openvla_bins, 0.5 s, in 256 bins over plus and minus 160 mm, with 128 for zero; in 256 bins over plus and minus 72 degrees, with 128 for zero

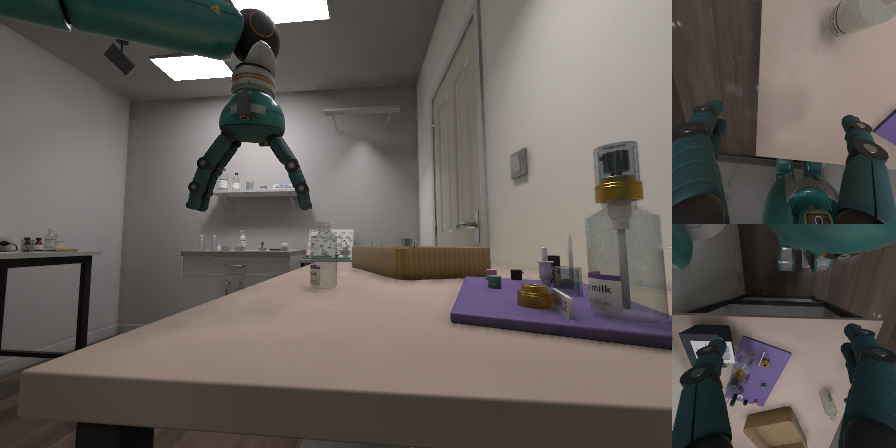R 130 -165 110, 0 100 -7, -100 0 2, 126, tips 0 -75 146, 12 74 147, -12 74 147. L -118 -34 379, 0 100 -7, 100 0 -2, 126, tips 0 75 145, 12 -74 147, -12 -74 147. Base. Head 1 -4. Camera 928, 0 -100 7

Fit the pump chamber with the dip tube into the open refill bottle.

128 128 128 128 128 128 255 128 128 128 128 128 128 128 128 128 128 128 128 128 128 128 255 128 128 128 128 128 128 128 128 128 135 137 128 128 128
